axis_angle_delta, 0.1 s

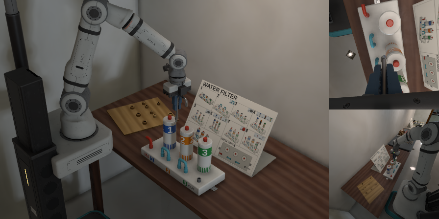R 379 -270 300, -1 1 -100, 99 -10 -1, 9. Base. Camera -796 -1515 1375, 56 63 -54, 75 -67 0

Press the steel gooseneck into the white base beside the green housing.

position: -1.6 -5.0 -0.8; rotation: -0.24 0.21 0.95 1.6; gripper: 0.0
base: 0.0 0.0 0.0
